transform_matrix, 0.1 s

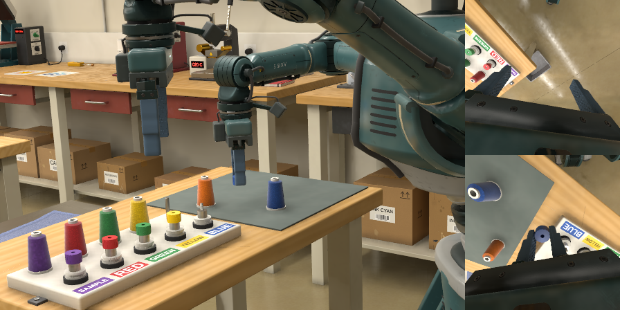R 341 -331 101, 0 0 -100, -12 99 0, 25. L 448 129 280, 0 0 -100, 0 100 0, 110. Base. Camera 339 1143 479, 1 -98 -22, -100 0 -5
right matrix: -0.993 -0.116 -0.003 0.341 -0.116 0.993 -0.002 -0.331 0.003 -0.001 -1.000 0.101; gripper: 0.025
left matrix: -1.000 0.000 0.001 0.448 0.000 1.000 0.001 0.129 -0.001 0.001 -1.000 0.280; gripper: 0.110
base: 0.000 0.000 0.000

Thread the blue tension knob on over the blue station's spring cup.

right matrix: -0.950 -0.311 0.001 0.384 -0.311 0.950 0.006 -0.300 -0.003 0.005 -1.000 0.101; gripper: 0.000
left matrix: -1.000 0.000 0.000 0.448 0.000 1.000 0.000 0.130 0.000 0.000 -1.000 0.280
